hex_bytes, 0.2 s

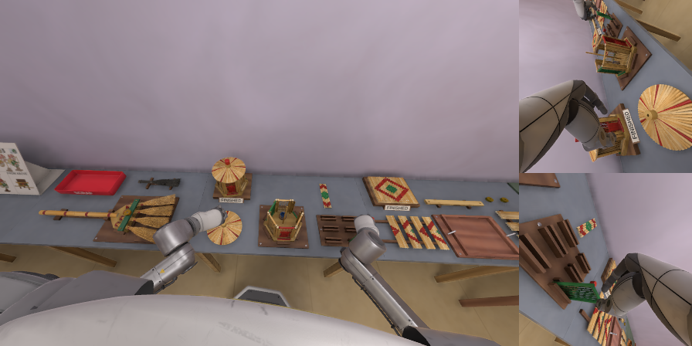R 454 719 265, 64 77 -3, 4 0 100, 6, tips 16 34 134, 17 66 136, 7 47 80, -11 43 71. L -185 671 322, -18 74 64, -96 0 -27, 25, tips 14 -22 134, 16 -80 135, 7 -47 80, -11 -43 71. Base. Camera 856, 0 78 63, 100 0 0

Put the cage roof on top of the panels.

84B80285281A7FE7EFFB38008398008017B9800800800800800800800800800800800800800C25800800800800800800800800800800800800800800800
